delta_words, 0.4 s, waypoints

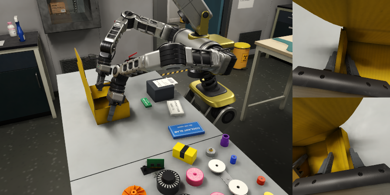R -258 553 1047, -25 90 -36, -39 24 89, 47. L -181 595 839, -30 88 -36, -33 26 91, 27. Base. Camera 623, -1 51 86, 100 2 0

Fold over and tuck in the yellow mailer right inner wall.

R left 2 down 28 away 3 tipaway 11 cw 1 tipleft 8 close 17 L left 1 down 8 away 1 tipleft 1 close 1 B500500500
